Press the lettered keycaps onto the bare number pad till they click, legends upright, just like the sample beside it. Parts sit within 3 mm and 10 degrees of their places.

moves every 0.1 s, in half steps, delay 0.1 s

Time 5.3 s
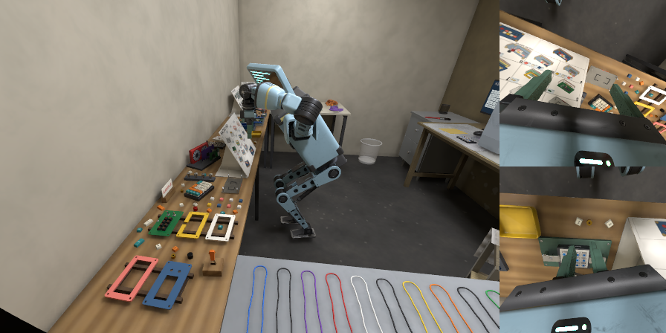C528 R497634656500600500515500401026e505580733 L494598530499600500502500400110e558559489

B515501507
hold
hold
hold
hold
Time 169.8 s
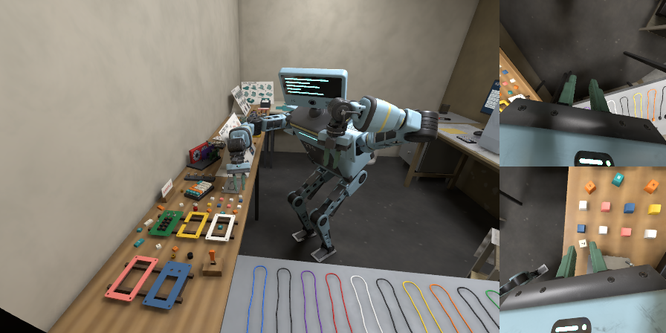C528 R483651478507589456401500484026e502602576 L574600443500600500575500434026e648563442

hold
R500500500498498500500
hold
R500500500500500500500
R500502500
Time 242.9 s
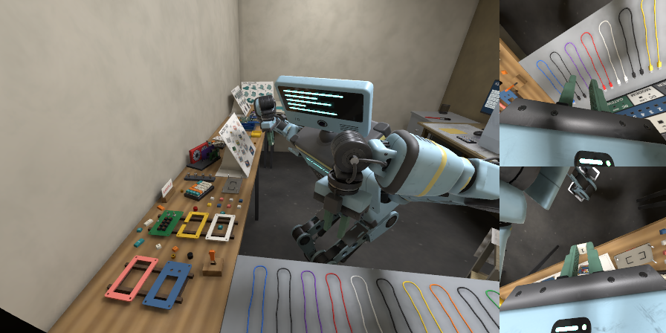C528 R524612531515599495465500406017e521596601 L547600355500600500566500425026e620563345

B506473492
B507470491
B507468491
B507466491
B507465490
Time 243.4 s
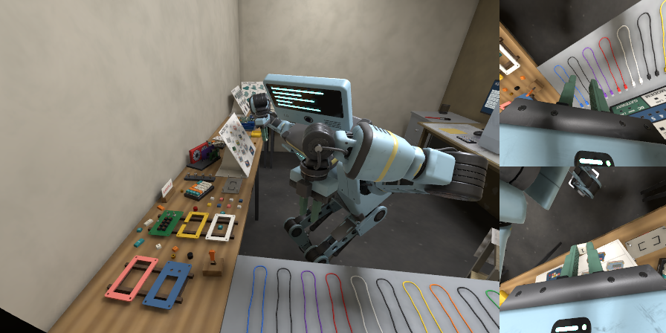C528 R517612547515599494462500407017e516596618 L534600370500600500563500423026e607563358

R500500500 B508464489
B508463489
B508462490
B508462490
B509462489
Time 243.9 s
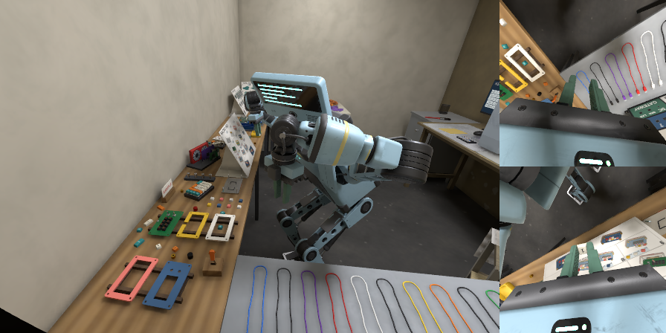C528 R508612568514599494459500409017e510596639 L518600391501600500560500420026e591563376

B508463489
B508464490
B508465490
B507467490
B506469491
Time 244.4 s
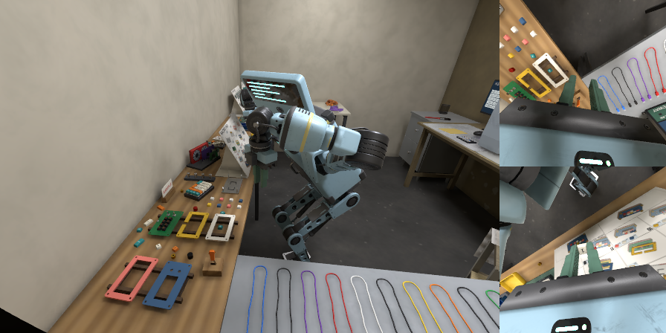C528 R500612590514599493455500411017e505596660 L503600413500600500557500418026e575563394

B506472492
B506474493
B505477494
B505480494
B504483495
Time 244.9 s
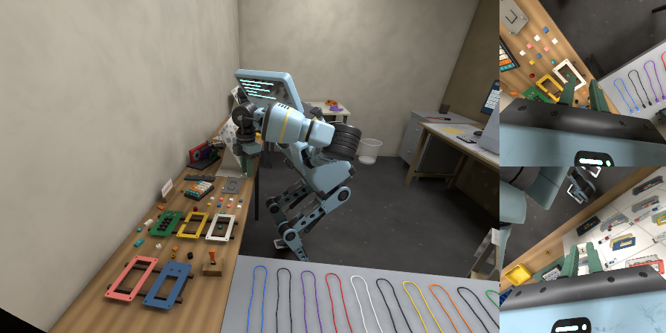C528 R495613607514599492452500412017e502596677 L492600429501600500554500416026e564563409

B503487496
B502490497
B501494498
hold
hold
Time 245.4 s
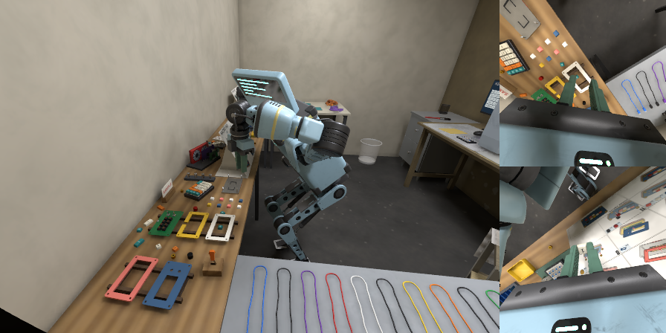C528 R493613614514599492451500413017e501596684 L488600437501600500553500415026e559563415

hold
hold
hold
R491476490498506494500
R479448479493512488500
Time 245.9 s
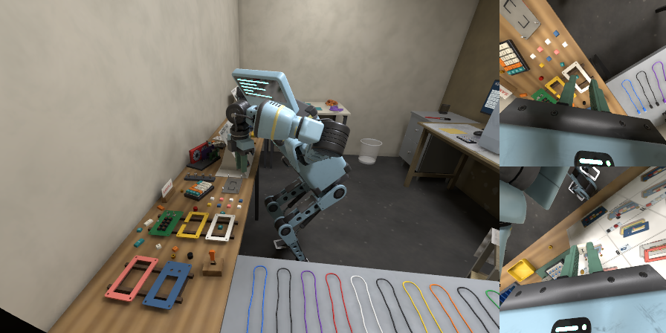C528 R493612614514599492451500413017e501596684 L488600436500600500553500415026e559563415

R460424466489516485500
R443410457487518481500
R427412452487518481500e443456449
R411426453487518483500e457448450
R395452458489512489500e463454452
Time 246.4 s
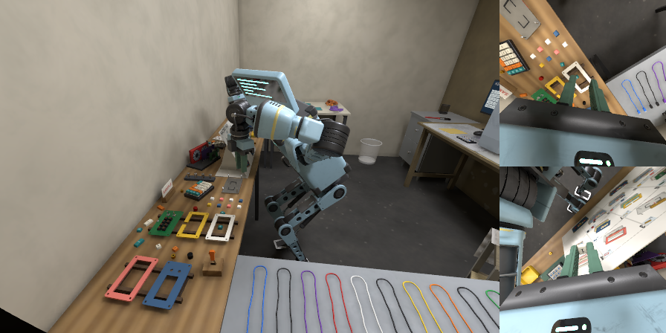C528 R480592605527594480439500421017e487588673 L488600436501600500553500415026e559563415

R384482467492504492500e465462452
R383522487498494500500e472478462
R392558508502486506500e476496473
R411584527507480510500e483516489
R428600542509474514500e490530503
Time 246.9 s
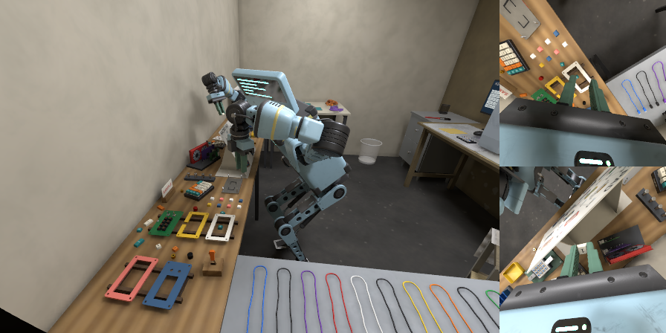C528 R451591599533591475439500421017e478580662 L488600436500600500553500415026e559563415

R447608555509472516500
R464610564507472516500
R478608569507470516500
R488606571507470516500
R496606572505472514500e543542548
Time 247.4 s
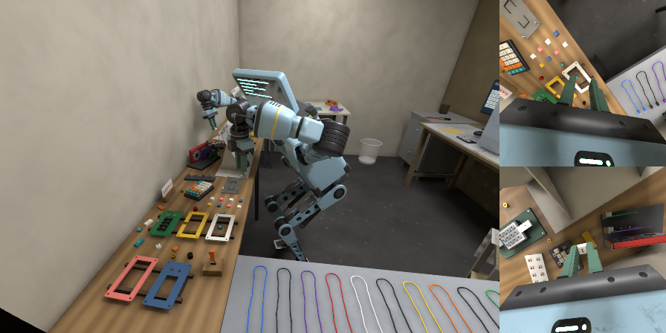C528 R437619614525596489461500408017e479591667 L488600436500600500553500415026e559563415

R504602572505474514500e549534547
R509584558503478510500
R508564540502486506500
R505544520
R502528504500498502500
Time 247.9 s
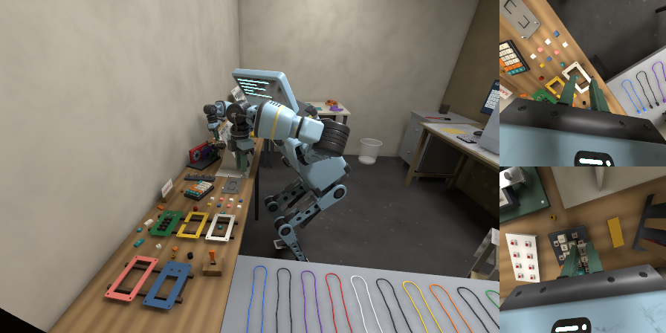C528 R438645630516599497482500402017e490601678 L488600437500600500553500415026e559563415

R500514500
R500506500
hold
hold
hold
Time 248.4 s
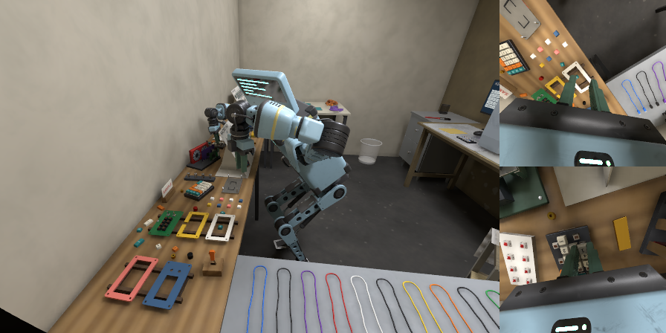C528 R438649631515599498483500401017e491602679 L488600436500600500553500415026e559563415

R500504500
R500510500500502498500
R500510500
R500506500
R500504500
hold
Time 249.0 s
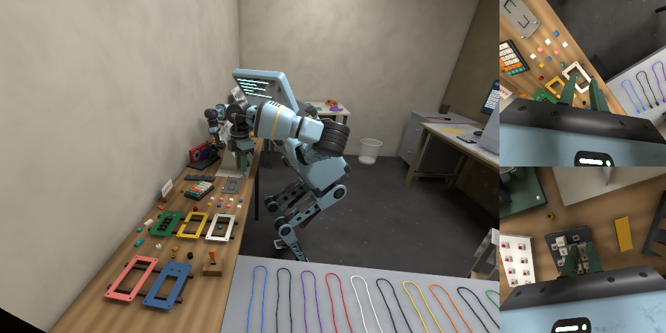C528 R438650631516599497482500402017e491602679 L488600436500600500553500415026e559563415

hold
hold
R500500500500500500510
R500500500500500500505
hold
hold
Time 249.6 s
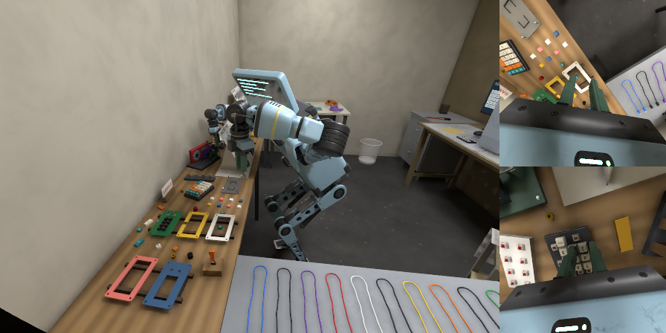C528 R438651631516599497482500402025e491602679 L488600436500600500553500415026e559563415

R500498500501500510500
R500494500503498526500
R500492502506498528500
R500496500503500516500
R498500500
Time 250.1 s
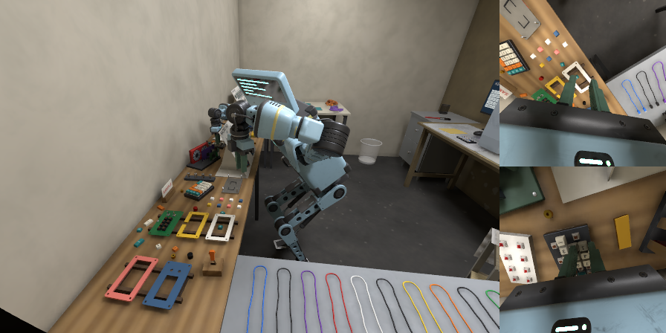C528 R438650631502600500483500402022e495603681 L488600436500600500553500415026e559563415

hold
hold
R502500500500500500478
hold
hold
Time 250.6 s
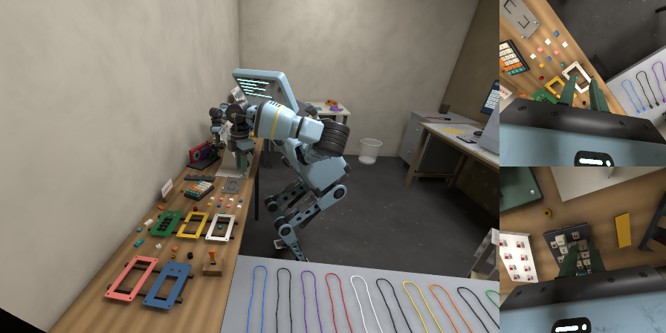C528 R438650631500600500483500402022e496603682 L488600436500600500553500415026e559563415

hold
R500506500
R500518500
R500522500
R500518500
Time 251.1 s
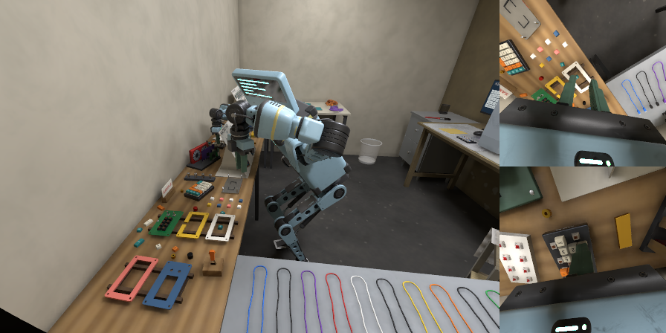C528 R438651631500600500482500402000e496603682 L488600436500600500553500415026e559563415

R500512500500500498500
R500500500
R500494500
hold
hold
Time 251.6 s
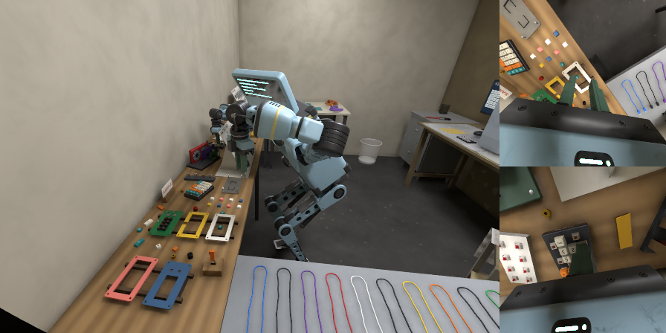C528 R438651631500600500482500402000e496603682 L488600436501600500553500415026e559563415

hold
hold
R496474502500504498526
R488444501500512496500
R478416495498524494500e473470482 Le500500500
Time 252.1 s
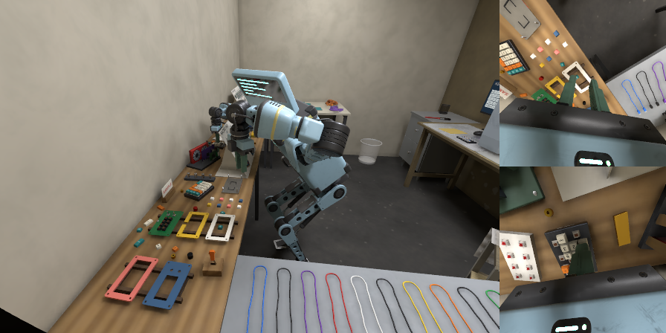C528 R437646631501600500480500402006e495603681 L488600437500600500553500415026e559563415

R473398490498536492500
R475390475498546492500
R482394461498550492500
R489400447498552494500
R496406436498554496500e465450456
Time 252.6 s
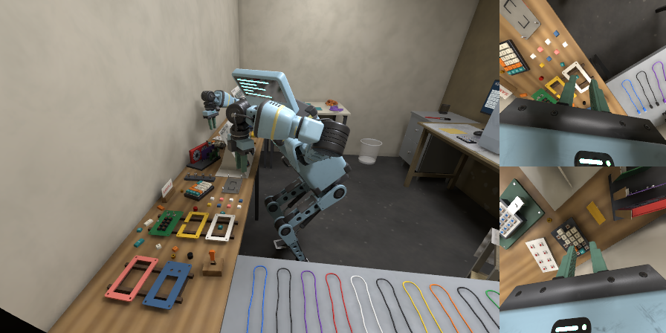C528 R431618624507600495444500417026e485593673 L488600436501600500553500415026e559563415

R502412426498554498500e471448456
R507418419498552498500e475448453
R513424413498552498500
R515430409498552500500
R519438405500550502500
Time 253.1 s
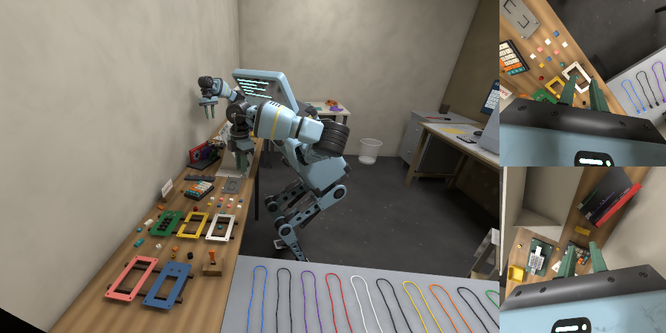C528 R434595603506599490411500455026e477579660 L488600436501600500553500415026e559563415

R522444401502550500500
R524448396502548500500e488444431
R526454394502548502500e494442426
R528462392502548502500e496448422
R528470390504546500500e497450412
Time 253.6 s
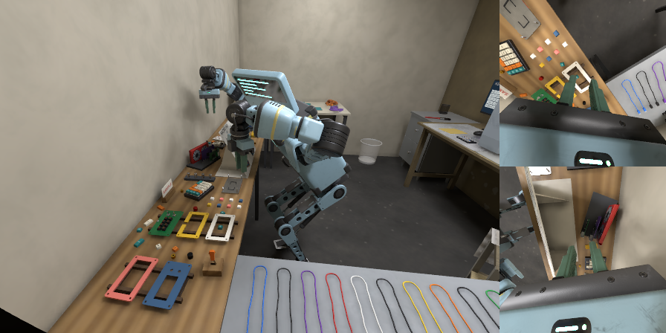C528 R440580574500600490400500500026e473564641 L488600436501600500553500415026e559563415

R528478388506544500500e503454406
R529482386506544500500e506460397
R529492386506544498500e510468393
R527500384506542498500
R525512384508540498500
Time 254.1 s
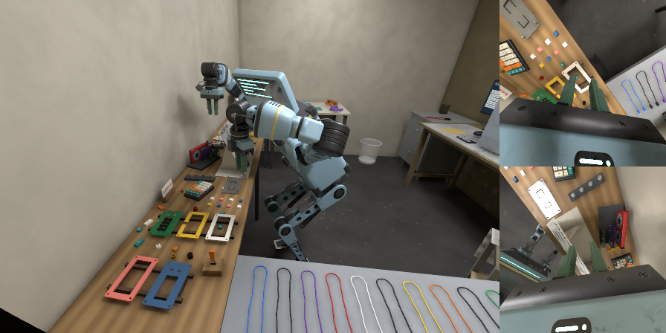C528 R448576543499600497409500541026e474553614 L488600436501600500553500415026e559563415

R524522388508538496500
R519530409506530496500
R510532433504522496500
R504526458502514498500
R501518476502508500500
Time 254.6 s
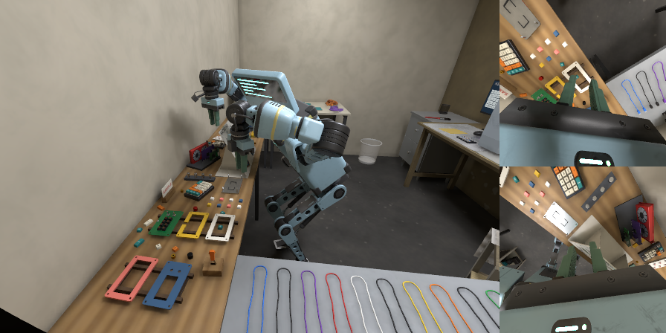C528 R453582518503600503425501566026e477554586 L488600436501600500553500415026e559563415

R501508490
hold
hold
R498500500
hold
hold
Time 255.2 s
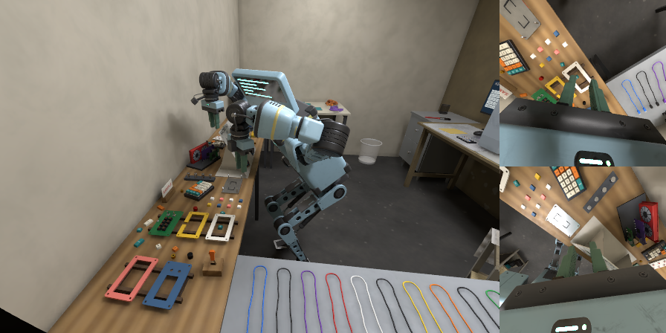C528 R454584516503600504426500567026e477555582 L488600436500600500553500415026e559563415

B501504502
B502510505
B504516509
B506522512
B507527515
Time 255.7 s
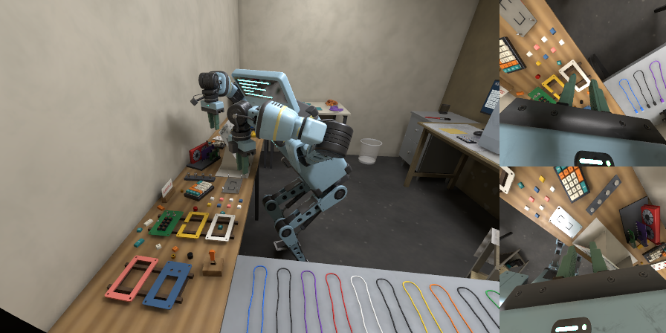C528 R454584510503600503425500566026e477555577 L490600431500600500554500416026e561563411

B508531517
B508533518
B508533519
B508533519
B508531517
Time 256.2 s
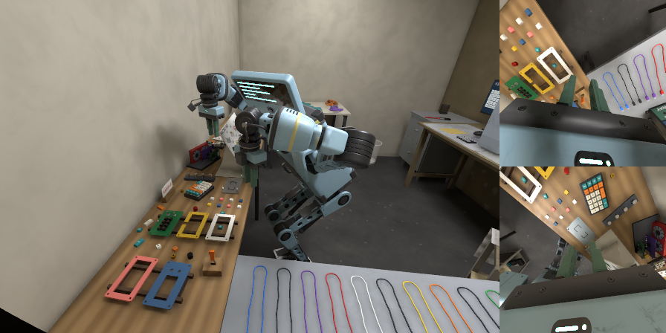C528 R457584485503600504421500561026e475555553 L497600408500600500560500420026e570563393

B507528515
B506523513
B505518510
B503512507
B501506503
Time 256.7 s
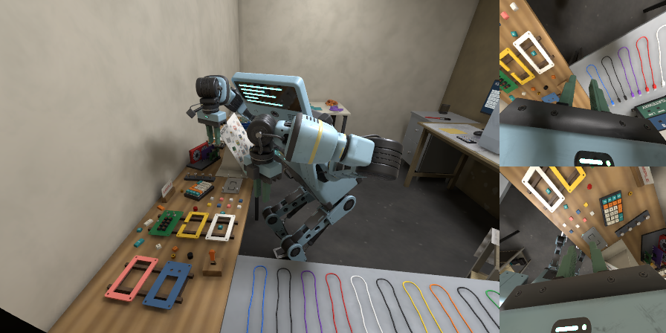C528 R460584463503600504418500557026e475555532 L505600389500600500564500423026e579563378

B501503502
B504506504
B508512508
B511518511
B513523514
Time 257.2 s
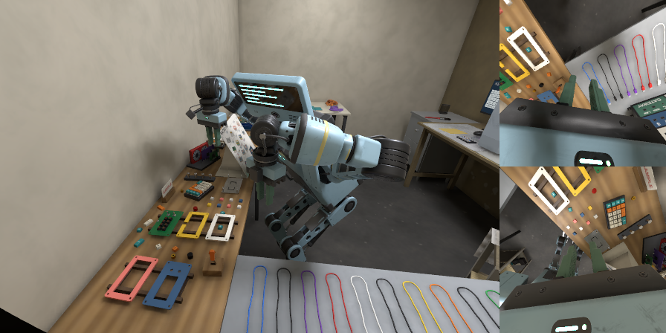C528 R461584458503600504417500555026e474555526 L507600385500600500565500424026e581563374

B516528516
B518531519
B519533520
B520535521
B520536522
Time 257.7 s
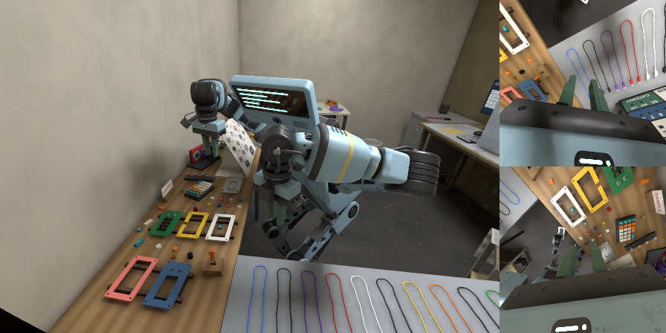C528 R462584432502600504413500550026e471555502 L513600362500600500570500429026e587563357

B520535522
B519534521
B518532519
B517529517
B515525515
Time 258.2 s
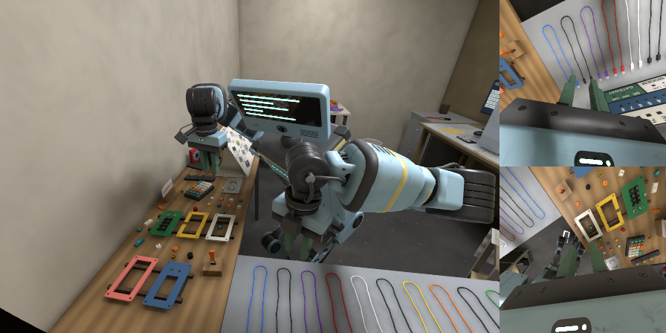C528 R466584401502600505409500543026e470555472 L523600336500600500576500435026e597563336

B512521513
B509516510
B506510507
B503505503
hold
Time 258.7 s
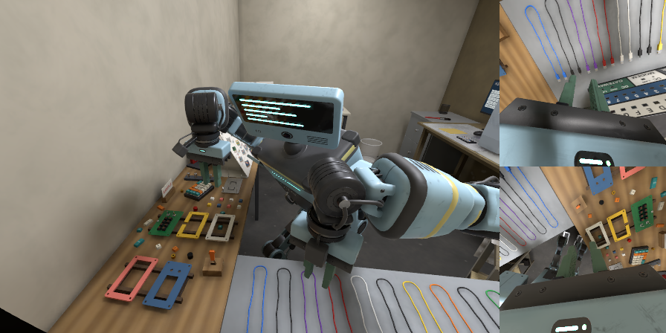C528 R469584385502600505408500539026e470555455 L529600322500600500579500438026e603563326

hold
hold
hold
R482508507498504500500
R461520516498510500500
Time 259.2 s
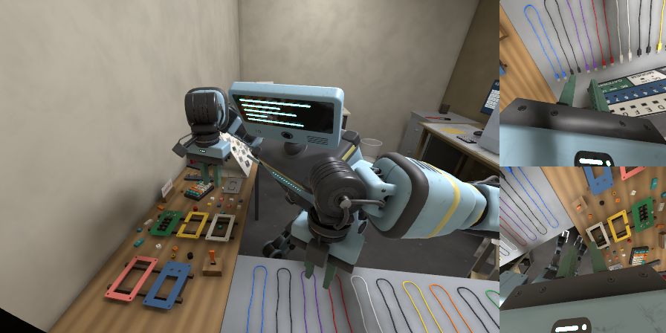C528 R470584384502600504408500538026e470555455 L529600321500600500579500438026e603563325

R439546522498514502500
R427568522498518502500
R425578522498520500500
R427582520496520500500
R427584520498518502500
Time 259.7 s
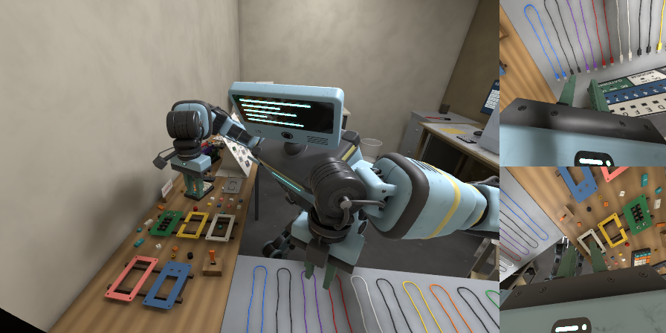C528 R453598389501600502414500551026e458560463 L529600321500600500579500438026e603563325

R425584518500518502500
R427586516498518502500
R429586516498518502500e471538516
R429584516500516500500e477540509
R429584514500516500500e478546503
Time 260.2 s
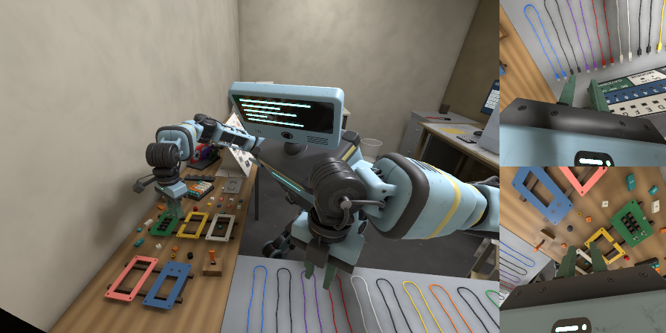C528 R433622394500600501425500566026e447572470 L529600321500600500579500438026e603563325

R431588512498516502500e480546501
R432586510498514502500
R444574509500512500500
R460562506500508500500
R476542503500504502500
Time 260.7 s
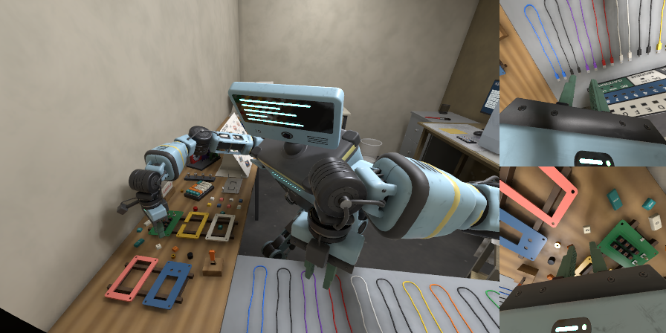C528 R414645397501600500435500576026e442585469 L529600321500600500579500438026e603563325

R488526503
R496514500
R498508500
hold
hold
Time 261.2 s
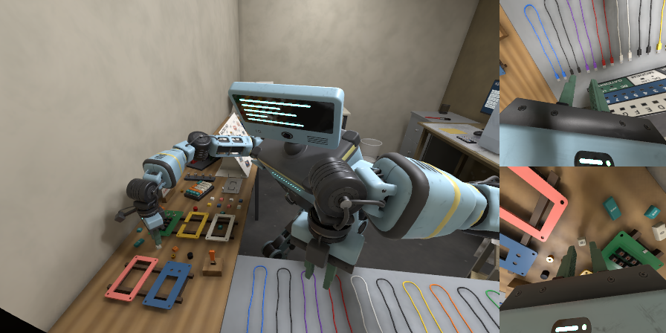C528 R411652398500600500436500577026e442589468 L529600321500600500579500438026e603563325

hold
R500518498500504500500
R500536496498506500500
R500540498
R500528500
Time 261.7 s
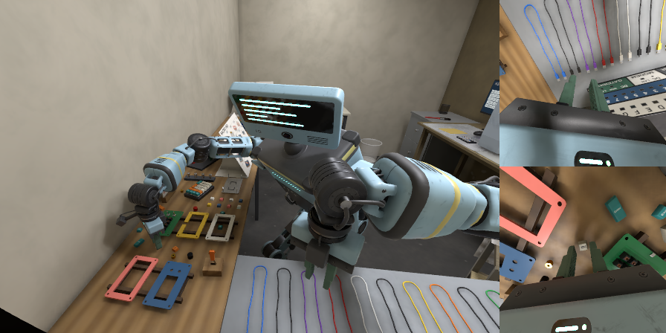C528 R411657397500600500438500578026e441591468 L529600321500600500579500438026e603563325

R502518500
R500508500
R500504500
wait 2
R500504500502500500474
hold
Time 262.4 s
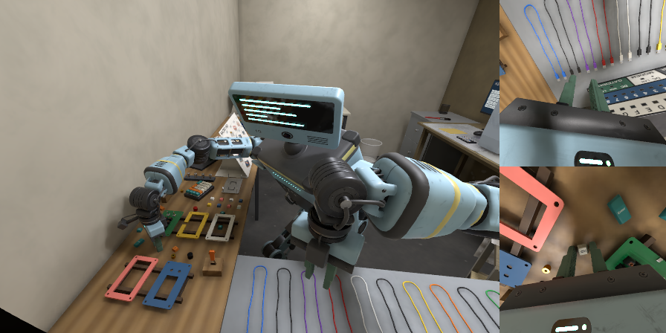C528 R411660397500600499438500579026e441593468 L529600321500600500579500438026e603563325

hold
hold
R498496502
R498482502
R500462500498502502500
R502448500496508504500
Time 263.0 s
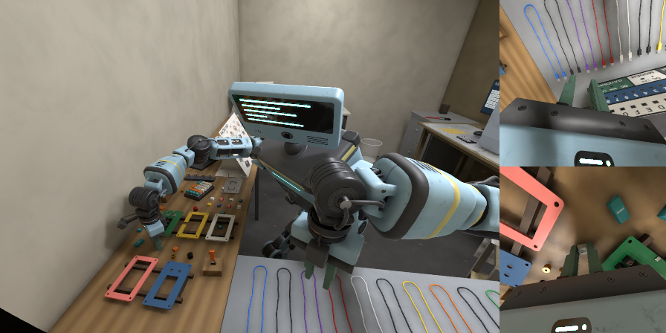C528 R411658398500600500438500579017e441593468 L529600321500600500579500438026e603563325

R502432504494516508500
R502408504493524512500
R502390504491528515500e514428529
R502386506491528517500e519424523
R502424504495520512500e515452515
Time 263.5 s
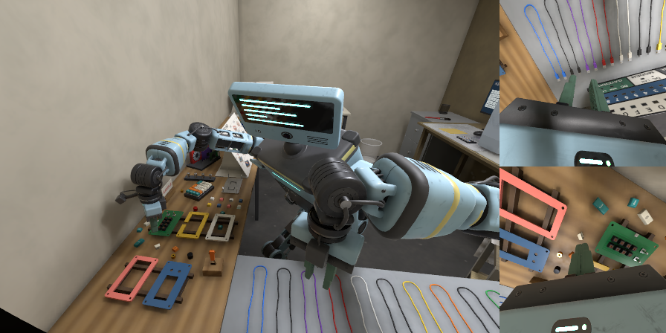C528 R411636398490599495453500588000e442579474 L529600321500600500579500438026e603563325

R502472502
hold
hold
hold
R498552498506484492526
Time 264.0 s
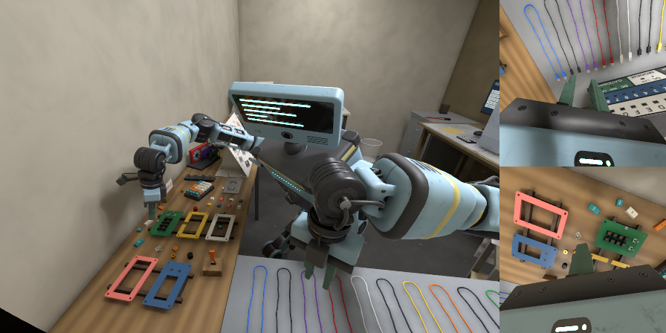C528 R412626399484599493461500592000e444572476 L529600321500600500579500438026e603563325

R496602494509470481500
R496608494509470481500
R498582494507474486500
R500554496506482492500
R500534498504490496500
